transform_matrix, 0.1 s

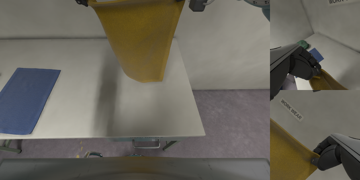R 517 -118 1273, 55 16 -82, 79 23 57, 0, tips 12 45 122, 20 54 125, 4 57 125. L 513 125 1273, 34 -6 -94, -17 -99 0, 0, tips 13 -44 123, 21 -51 124, 3 -55 126. Base. Head 0 57. Camera 115 -1 1424, 54 0 -84, 0 -100 0
right matrix: -0.278 0.791 0.545 0.517 0.960 0.226 0.162 -0.118 0.005 0.569 -0.822 1.273; gripper: 0.000; thumb: 0.012 0.045 0.122; index: 0.020 0.054 0.125; middle: 0.004 0.057 0.125
left matrix: 0.926 -0.169 0.338 0.513 -0.158 -0.986 -0.059 0.125 0.343 0.001 -0.939 1.273; gripper: 0.000; thumb: 0.013 -0.044 0.123; index: 0.021 -0.051 0.124; middle: 0.003 -0.055 0.126
base: 0.000 0.000 0.000
head: 0.000 0.998

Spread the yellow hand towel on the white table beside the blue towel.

right matrix: -0.273 0.792 0.546 0.517 0.962 0.223 0.158 -0.119 0.003 0.569 -0.823 1.273; thumb: 0.018 0.069 0.109; index: 0.020 0.035 0.116; middle: 0.004 0.047 0.121
left matrix: 0.926 -0.168 0.337 0.513 -0.158 -0.986 -0.057 0.128 0.342 -0.001 -0.940 1.273; thumb: 0.019 -0.071 0.109; index: 0.019 -0.035 0.115; middle: 0.004 -0.044 0.120
base: 0.007 0.052 0.004
